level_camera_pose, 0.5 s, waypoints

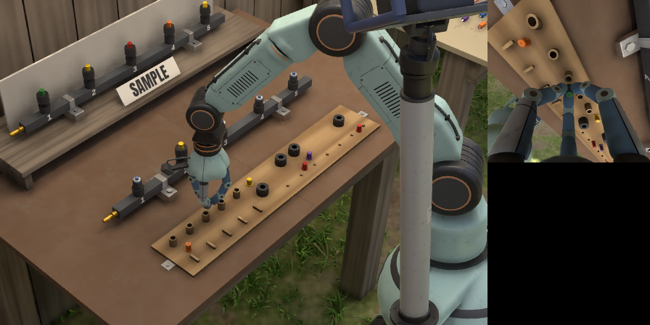R -58 1241 1311, 0 100 0, 19 0 98, 7, tips 0 -11 146, 11 6 146, -10 5 146. Base. Camera 2109, 1 65 76, 100 -2 0
R486810578500600500519500598007t500500500i500500500m500500500 B500500500

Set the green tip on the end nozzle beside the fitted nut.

R460797584500600499476500597000t500510495i487493493m513492492
